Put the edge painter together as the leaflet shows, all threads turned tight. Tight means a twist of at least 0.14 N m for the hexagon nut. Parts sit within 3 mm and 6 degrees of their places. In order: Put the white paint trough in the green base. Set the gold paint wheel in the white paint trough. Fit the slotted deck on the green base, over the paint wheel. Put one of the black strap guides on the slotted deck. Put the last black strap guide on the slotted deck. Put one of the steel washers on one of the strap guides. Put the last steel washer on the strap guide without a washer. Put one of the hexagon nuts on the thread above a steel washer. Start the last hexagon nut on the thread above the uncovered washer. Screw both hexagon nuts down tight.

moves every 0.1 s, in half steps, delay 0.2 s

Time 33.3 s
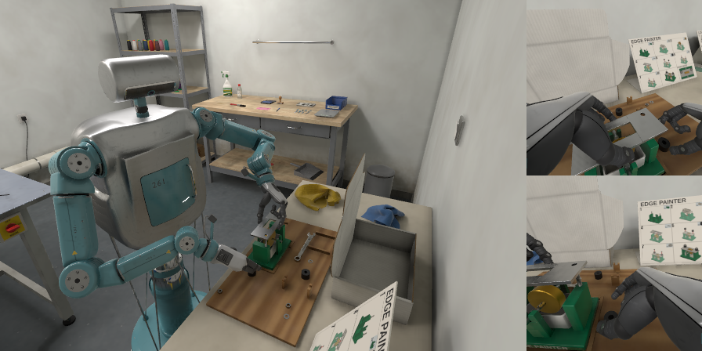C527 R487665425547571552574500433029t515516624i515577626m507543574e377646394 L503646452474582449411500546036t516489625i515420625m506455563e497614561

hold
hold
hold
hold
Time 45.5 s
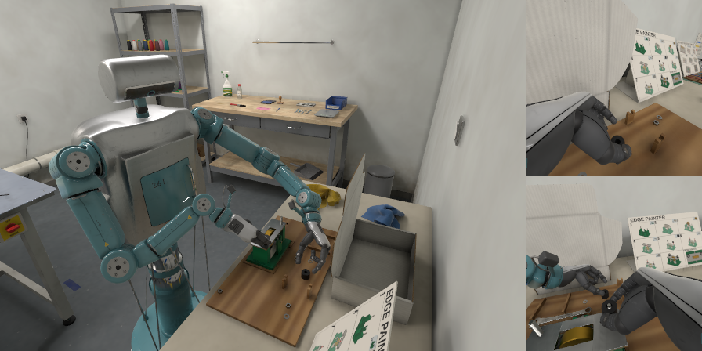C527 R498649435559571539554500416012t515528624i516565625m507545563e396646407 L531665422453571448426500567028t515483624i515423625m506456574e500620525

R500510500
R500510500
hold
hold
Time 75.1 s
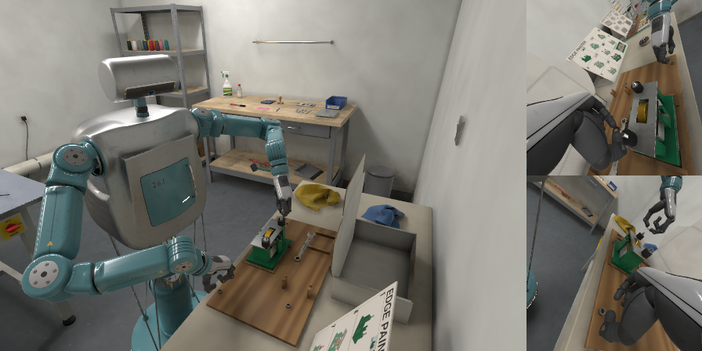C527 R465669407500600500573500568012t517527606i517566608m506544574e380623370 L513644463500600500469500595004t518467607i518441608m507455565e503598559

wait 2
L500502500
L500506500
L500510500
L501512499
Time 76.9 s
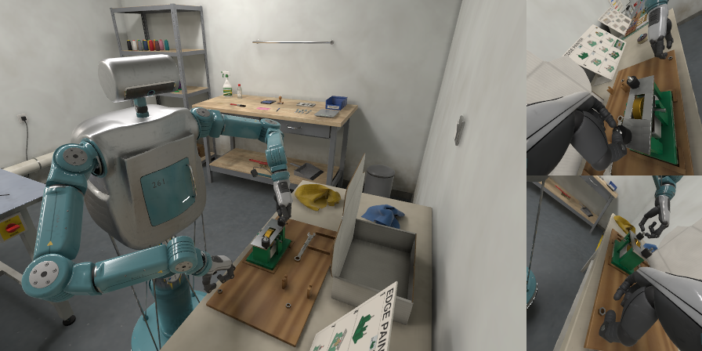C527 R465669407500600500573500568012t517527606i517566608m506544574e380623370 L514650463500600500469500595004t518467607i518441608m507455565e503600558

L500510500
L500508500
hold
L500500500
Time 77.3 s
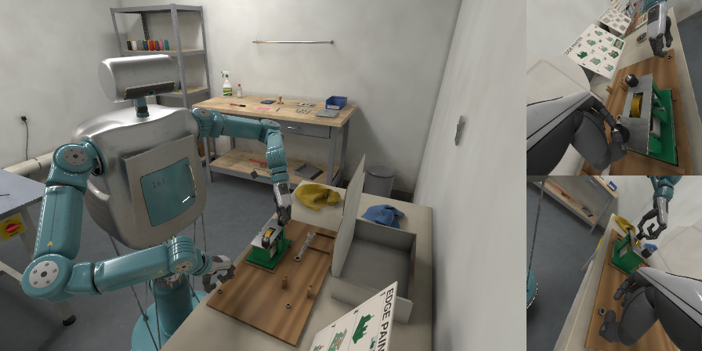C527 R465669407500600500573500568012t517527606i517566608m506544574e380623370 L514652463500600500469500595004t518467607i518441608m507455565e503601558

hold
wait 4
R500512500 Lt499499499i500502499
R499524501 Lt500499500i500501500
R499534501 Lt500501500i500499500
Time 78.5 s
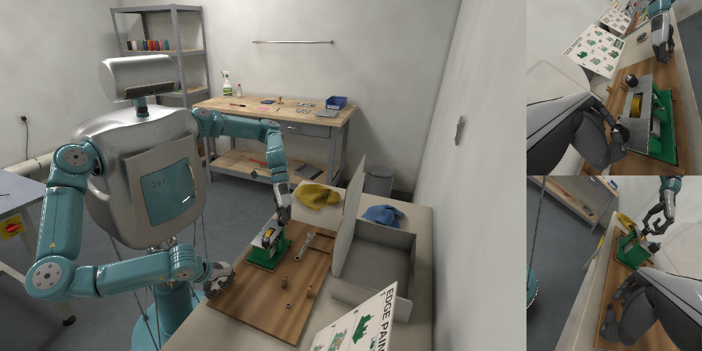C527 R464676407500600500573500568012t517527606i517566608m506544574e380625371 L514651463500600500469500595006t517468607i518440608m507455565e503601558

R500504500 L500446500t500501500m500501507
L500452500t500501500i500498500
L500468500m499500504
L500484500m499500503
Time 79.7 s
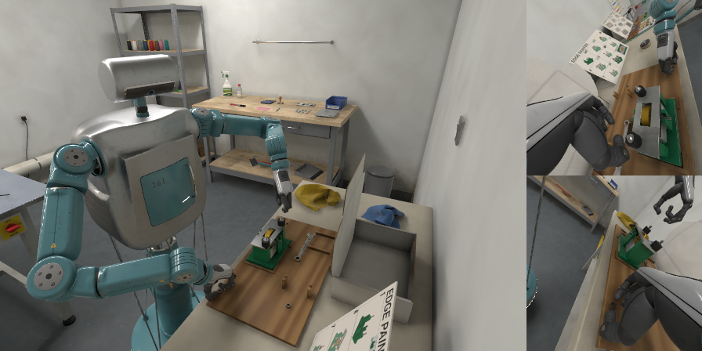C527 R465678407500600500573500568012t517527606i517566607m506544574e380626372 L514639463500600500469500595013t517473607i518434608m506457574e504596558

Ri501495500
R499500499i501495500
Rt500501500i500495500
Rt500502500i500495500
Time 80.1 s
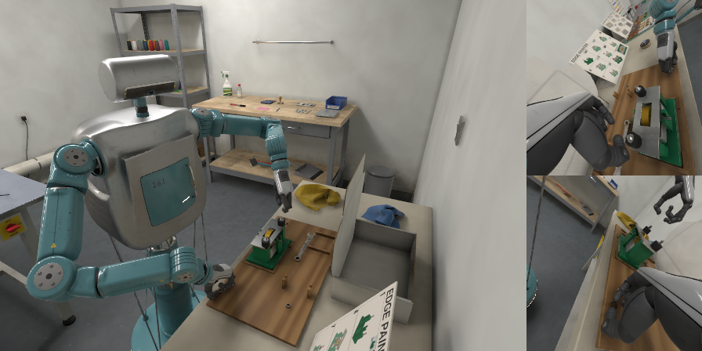C527 R465678407500600500573500568005t517533606i518561608m506544574e380626372 L514639463500600500469500595013t517473607i518434608m506457574e504596558

Rt501499500i500499500
Rt501501499i501498499m500500499
Rt501504497i501497497m500500497
Ri501496497
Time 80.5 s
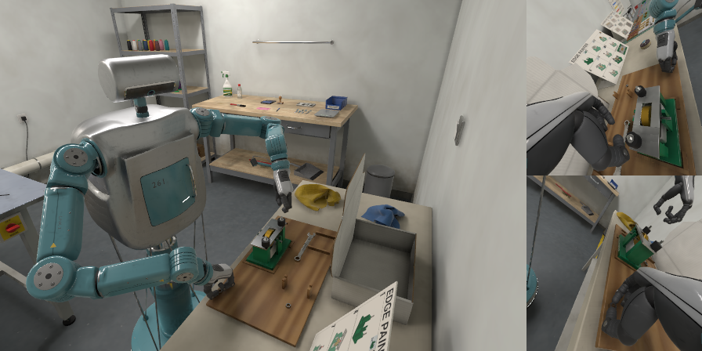C527 R465678407500600500573500568003t517532607i518558608m506544574e380626372 L514639463500600500469500595013t517473607i518434608m506457574e504596558

Rt500505498i501494498m500500497
Rm500500497
Ri501494497m500500497
Rt500505498m500500497
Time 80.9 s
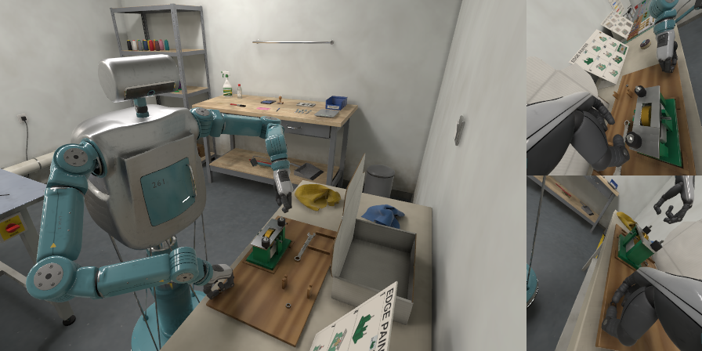C527 R465678407500600500573500568002t518534606i519558608m506544571e380626372 L514639463500600500469500595013t517473607i518434608m506457574e504596558

R500500500
R500494500m500500497
R500486500
R501474501500496500500
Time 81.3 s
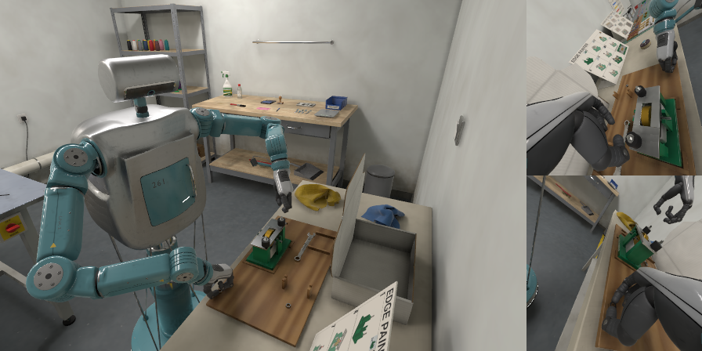C527 R465677407500600500573500568002t518534606i519557608m506544567e380626372 L514639463500600500469500595013t517473607i518434608m506457574e504596558

R504462504500492500500m500500497
R520448517500482500500
R538438531500470500500
R553434541500464500500 L500500500
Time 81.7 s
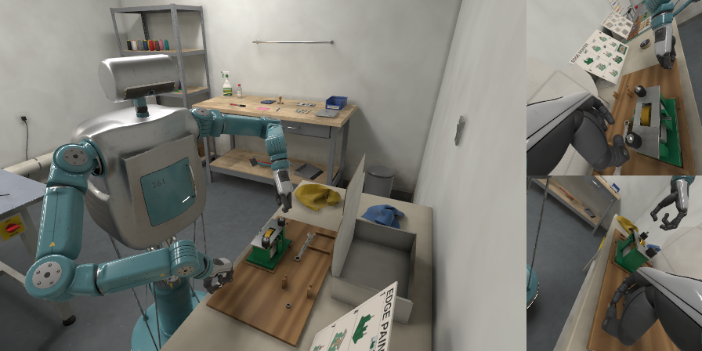C527 R465671408500600500570500571002t518534606i519557608m506544564e381624371 L513639463500600500469500595013t517473607i518434608m506457574e504596558

R561438550500462500500
R565444555500462500500
R566450556500462500500
R570452558500462500500
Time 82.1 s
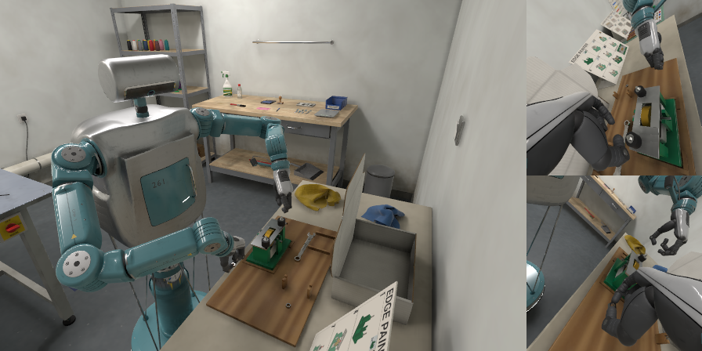C527 R477658417500600500549500587002t518534606i519557608m506544563e397619374 L513639463500600500469500595013t517473607i518434608m506457574e504596558

R570456558500464500500
R566462553500466500500
R558468547500470500500
R542478535500478500500
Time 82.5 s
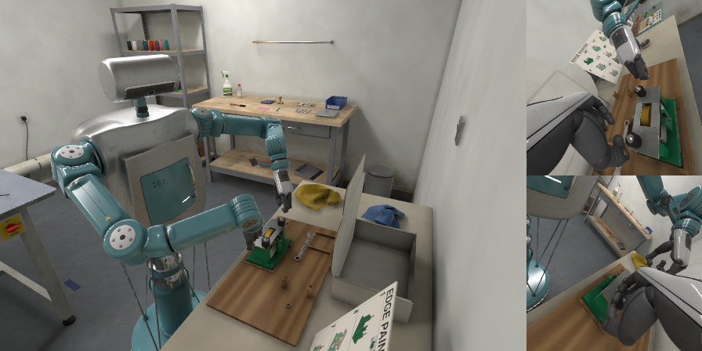C527 R491648429500600500523500597002t518534606i519557608m506544563e419611386 L513639463500600500469500595013t517473607i518434608m506457574e504596558

R524486521499488499500e531466532
R511494509499494499500e514476509
R504498502e507484502
R503500500e501492499
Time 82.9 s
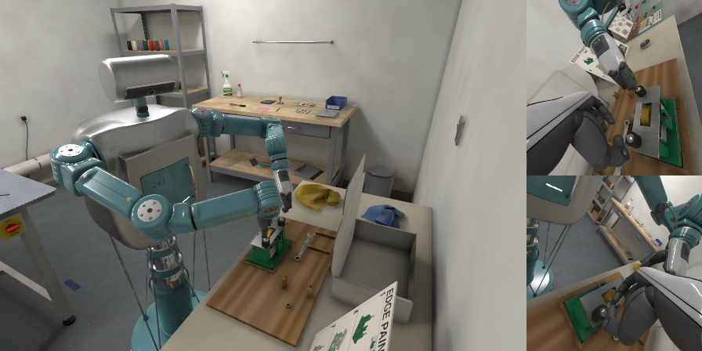C527 R499643436500600500509500600002t518534606i519557608m506544563e432602398 L513639463500600500469500595013t517473607i518434608m506457574e504596558

Re500492497
hold
hold
hold
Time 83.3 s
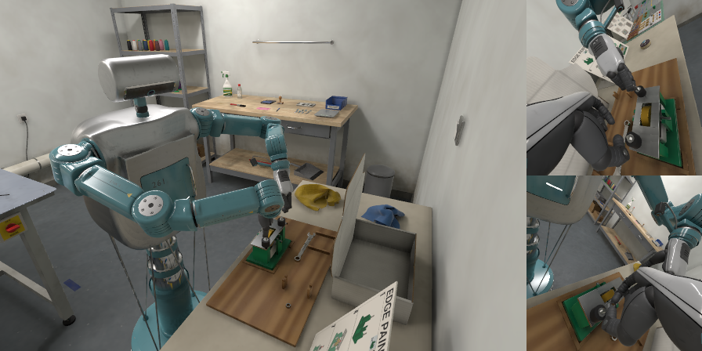C527 R500643436500600500508500600002t518534606i519557608m506544563e432599398 L513639463500600500469500595013t517473607i518434608m506457574e504596558

R500504500
R500508500
R500510500
R500512500e501498499
R500512500e503496497
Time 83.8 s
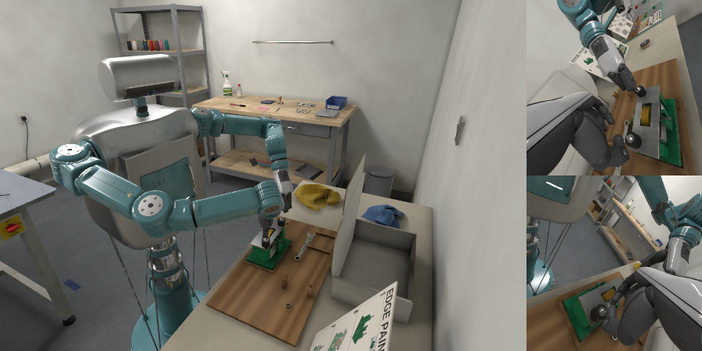C527 R500644436500600500508500600002t518534606i519557608m506544563e432600398 L513639463500600500469500595013t517473607i518434608m506457574e504596558

R501510499e501498499
R501510499e501500501
R500508500e503498500
R500508500e501496499
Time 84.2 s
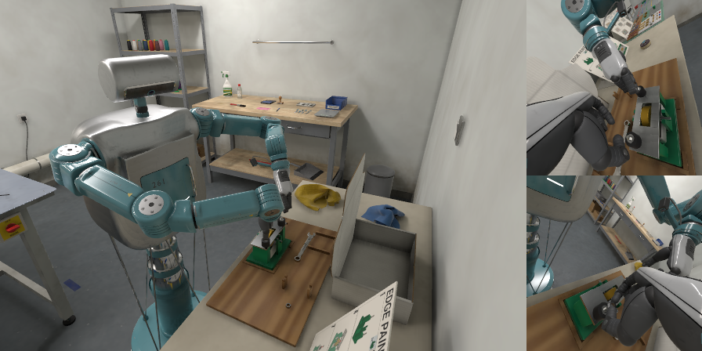C527 R500647436500600500508500600002t518534606i519557608m506544563e432599398 L513639463500600500469500595013t517473607i518434608m506457574e504596558

R500508500e501494499
R500506500e501494499
R500504500e501496499
R500506500e501496499
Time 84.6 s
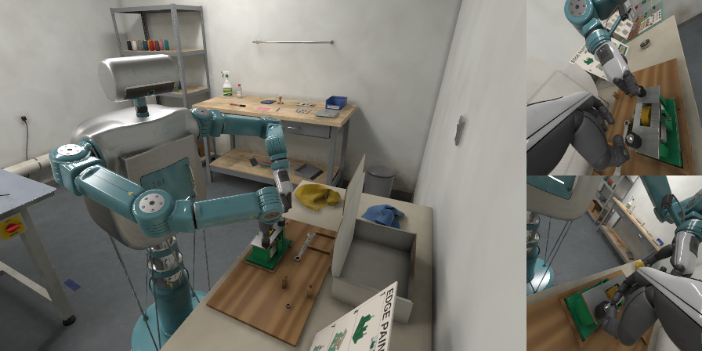C527 R500648436500600500508500600002t518534606i519557608m506544563e432599398 L513639463500600500469500595013t517473607i518434608m506457574e504596558

R500506500e501496499
R500506500e501496499
R500506500e501496499
R500506500e501496499
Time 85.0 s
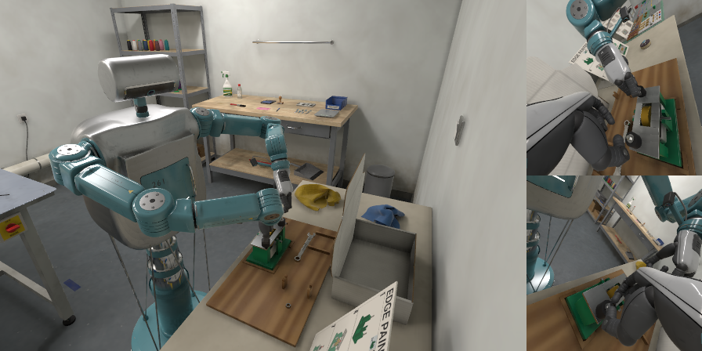C527 R500650436500600500508500600002t518534606i519557608m506544563e433598398 L513639463500600500469500595013t517473607i518434608m506457574e504596558

R500500500e501502501
hold
hold
hold
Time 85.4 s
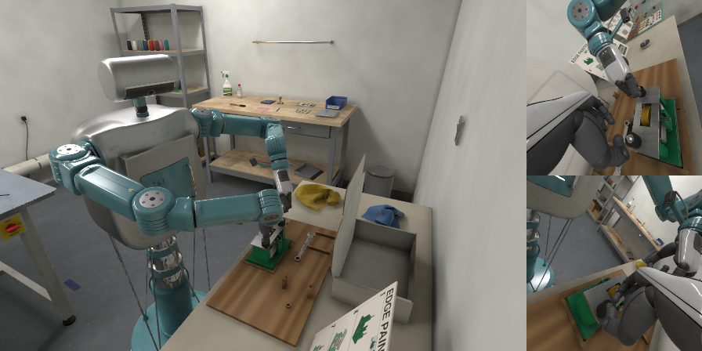C527 R500650436500600500508500600002t518534606i519557608m506544563e433597398 L513639463500600500469500595013t517473607i518434608m506457574e504596558

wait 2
Rt500503499i500497499 L500488500
Rt500501500i500499500 L500474500
Rt500499500i500501500 L500450497
R501498499t500498500i500502500 L500438492500498500500
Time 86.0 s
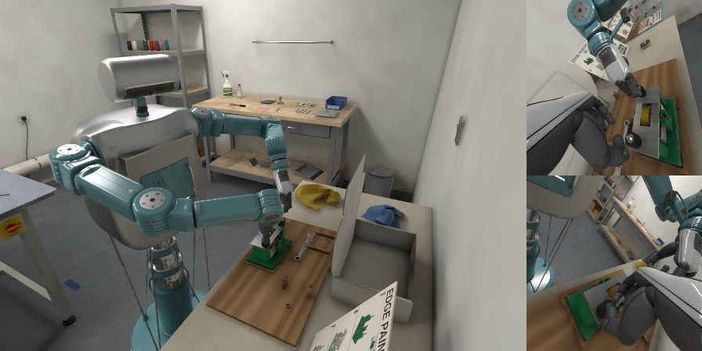C527 R500650436500600500508500600002t518534606i519557608m506544563e433597398 L513638463500600500469500595013t517473607i518434608m506457574e504596558

R501490499t500497500i500503500 L502470458500488500500
R496480498t500497500i500503500 L502516424500480500500
R474478486t500497500i499505500m500499504 L501544405500476500500
R449482470t500499500m500500506 L501552405500476500500
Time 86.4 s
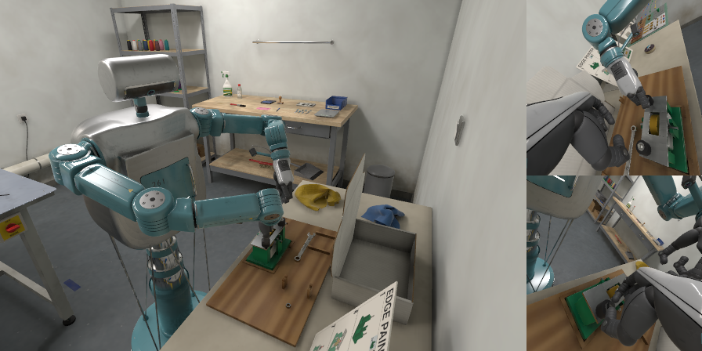C527 R500649436500600500508500600005t518532606i519559608m506544563e433597398 L514629459500600500466500594013t517473607i518434608m506457574e506593554

R429492459t500498500i499504500m500500506 L501556408500474500500
R416500454m500500506 L501558408499474499500
R412506452m500500505e424510423 L502560409499476499500e487528404
R411510451m500500504e420506432 L501560411499476499500
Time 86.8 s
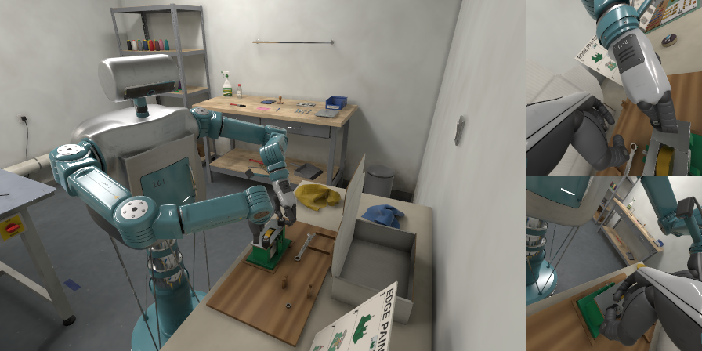C527 R490645431500600500508500600010t518529606i518564608m506544568e425598385 L514639440499600500450499587013t517473607i518434608m506457574e508601533

R412512449e418508441 L502560412499476499500
R414514451e418508450 L502562412499474499500
R422514457m500500501 L504560411499474499500
R433512463 L502560412499476499500
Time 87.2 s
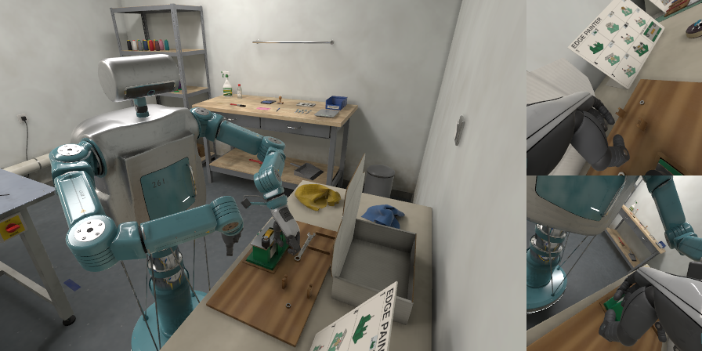C527 R472647420501600500508500600011t518528606i518566608m506543573e407600370 L514652420499600500435499576013t517473607i518434608m506457574e504606513

R453508475 L502558418499478499500
R471506486 L501550429499480499500
R486504494 L503536452500486497500
L502522472499492499500e470490460
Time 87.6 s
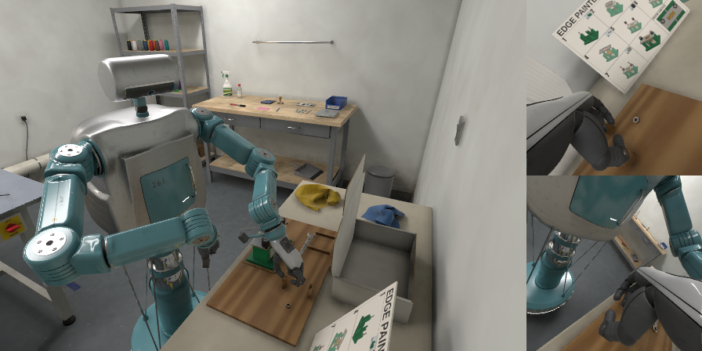C527 R457649412501600500508500600011t518528606i518566608m506543574e393601363 L515664402499600500423499564013t517473607i518434608m506457574e493610491

L502510487499496499500e488488481
L503504495e498490491
hold
hold
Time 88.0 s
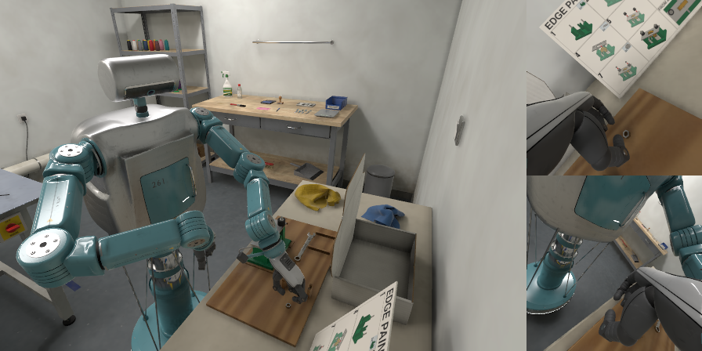C527 R456650411500600500508500600011t518528606i518566608m506543574e391601363 L515669395500600500419500558013t517473607i518434608m506457574e485609481

hold
L500500500
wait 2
L500510500
L500522500
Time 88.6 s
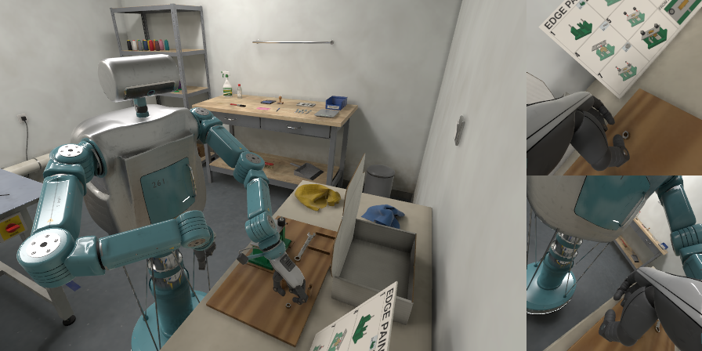C527 R456650411500600500508500600011t518528606i518566608m506543574e391601363 L515669394500600500418500558013t517473607i518434608m506457574e485608480

L500534497
L500538497
L500530500
L500518500
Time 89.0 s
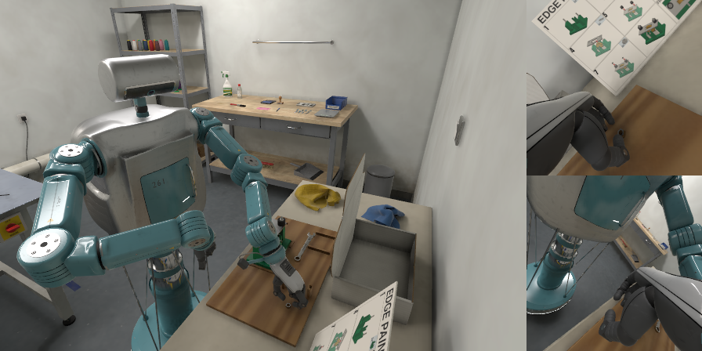C527 R456650412500600500508500600011t518528606i518566608m506543574e391601363 L515675394500600500418500558013t517473607i518434608m506457574e483609479

hold
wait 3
Lt500499500
L500504500
Lt500497500i500502501
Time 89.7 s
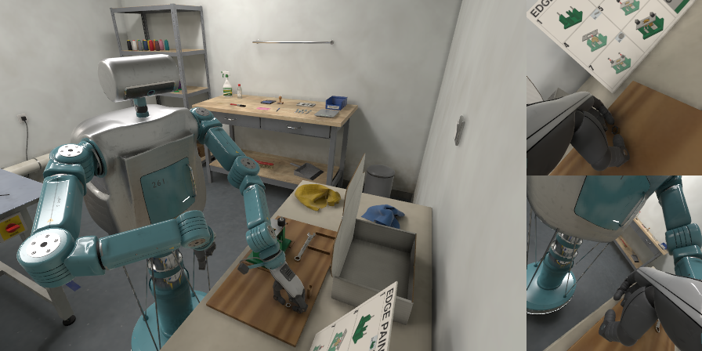C527 R456650412500600500508500600011t518528606i518566608m506543574e391601363 L515678394500600500418500558012t517472606i518434607m506457574e480611478

Lt500495500i500504501
hold
Li500505500
Li500505500
Lt500499500
Lt500498500i500505500
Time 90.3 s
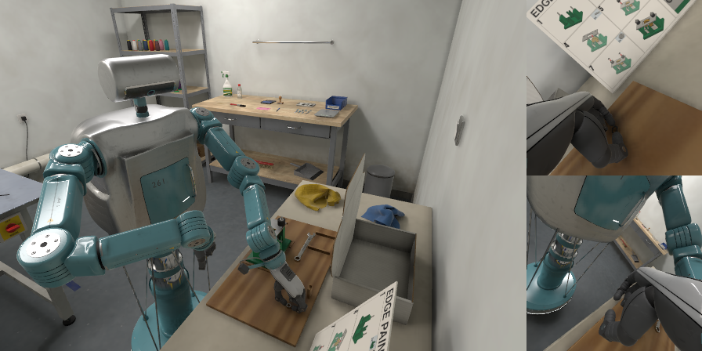C527 R456650412500600500508500600011t518528606i518566608m506543574e391601363 L515678394500600500418500558006t517468606i518437608m506457574e480611478

Lt500497500
Lt500501500i500501500
Lt500499499i500501499m500500499
Lt501497498i501503498m500500497
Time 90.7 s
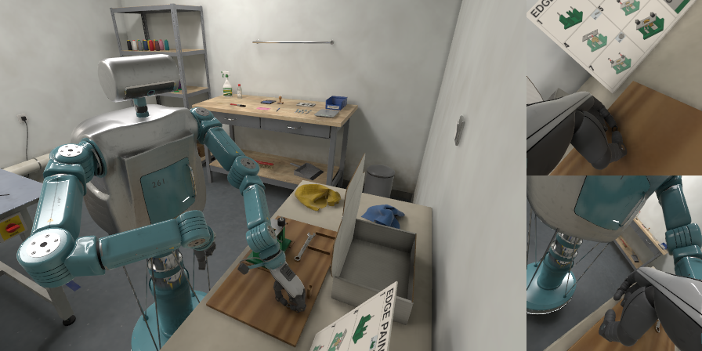C527 R456650412500600500508500600011t518528606i518566608m506543574e391601363 L515678394500600500418500558002t517466607i518441608m506457574e480611478

L499504501t501495498i501504498
Lt501496498m500500497
Lt501495498i501505498m500500497
Lt500496498m500500497
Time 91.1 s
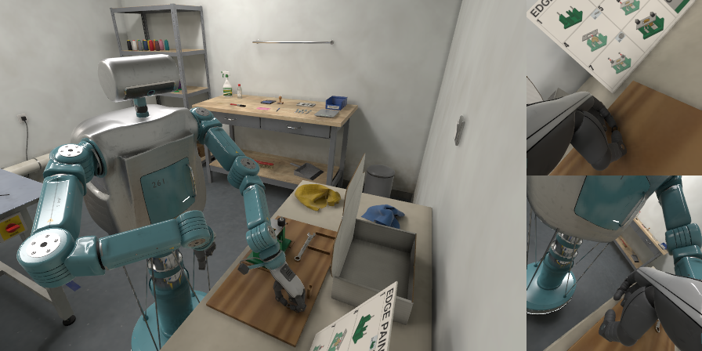C527 R456650412500600500508500600011t518528606i518566608m506543574e391601363 L515678394500600500418500558002t518466606i519441607m506456571e480611478

Lm500500497
Lm500500497
hold
L499498501m501500497
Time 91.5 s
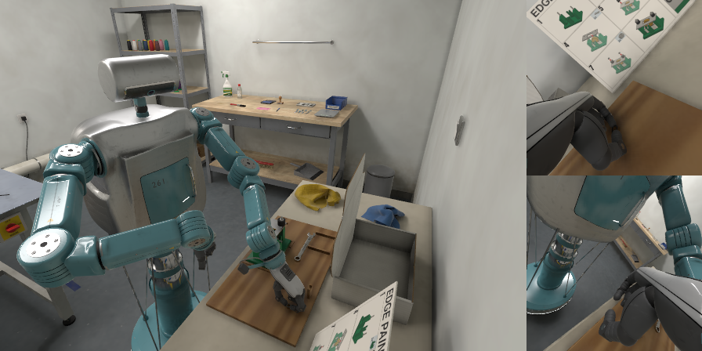C527 R456650412500600500508500600011t518528606i518566608m506543574e391601363 L515678394500600500418500558002t518466606i519441607m506456568e480611478

L499490501
L500476500
L501462501500498500500t500495498i500506498m500499498
L500446518501496501500e542478529
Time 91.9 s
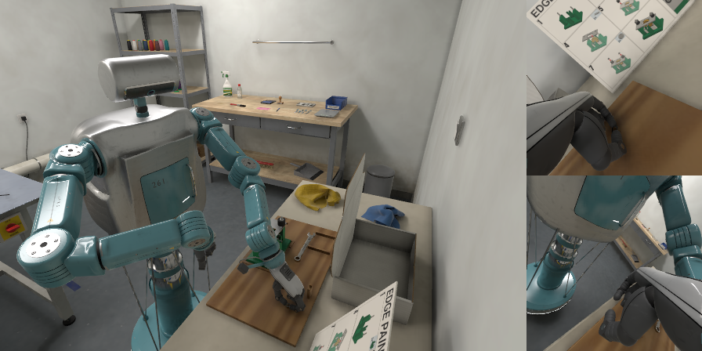C527 R456650411500600500508500600011t518528606i518566608m506543574e391601363 L515677394500600500418500558002t518466606i519442607m507456565e481611479

L499434541501496501500e562476552
L499434568500494500500
L498440585500492500500
L497448593501492501500
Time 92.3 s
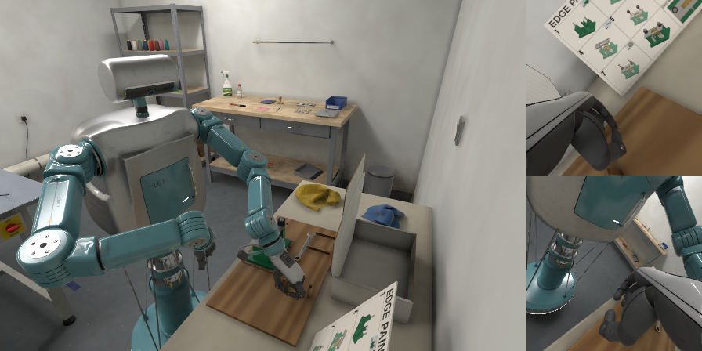C527 R456650411500600500508500600011t518528606i518566608m506543574e391601363 L515667398500600500417500556002t517466606i518442608m507455563e489607485

L497454596501494501500
L498458600501492501500e542484589
L498462603501492501500
L497464602501492501500
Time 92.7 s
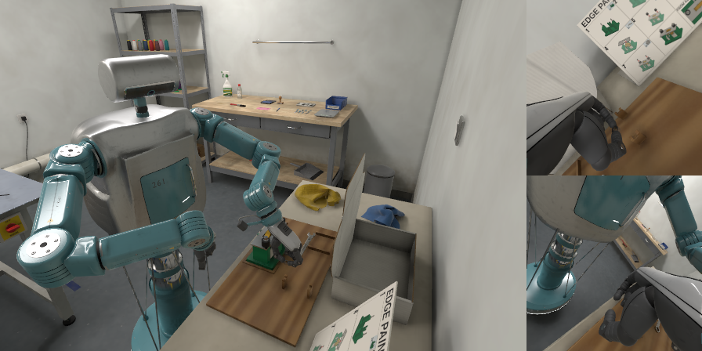C527 R456650411500600500508500600011t518528606i518566608m506543574e391601363 L514655417500600500414500552002t517466606i518442608m507455563e501606504

L497468602501492501500
L498470603501492501500
L498474603501492501500
L498480598503494500500e502480587
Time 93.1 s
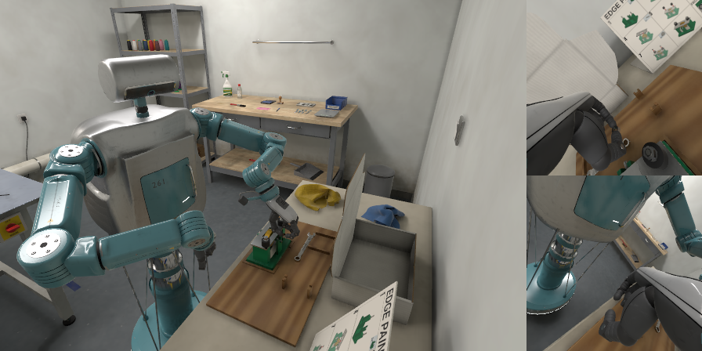C527 R456650411500600500508500600011t518528606i518566608m506543574e391601363 L514647439500600499412500547002t517466606i518442608m507455563e507603523

L496488586503494500500e498480579
L499498559
L499506533501498501500
L499506514
